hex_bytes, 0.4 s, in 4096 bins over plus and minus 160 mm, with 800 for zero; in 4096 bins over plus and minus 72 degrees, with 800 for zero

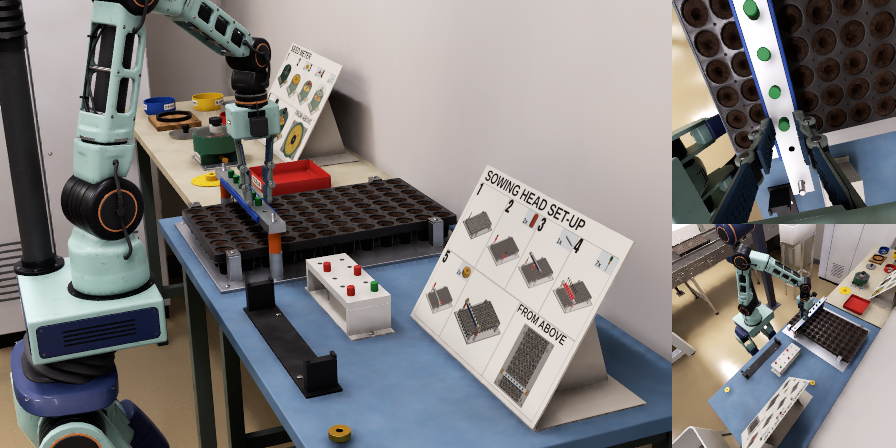R -179 626 1953, 0 100 0, 93 0 36, 27. Base. Camera 1656, -1 34 94, 100 4 0

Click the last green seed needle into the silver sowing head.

7F180B73D800800800CE1800800800
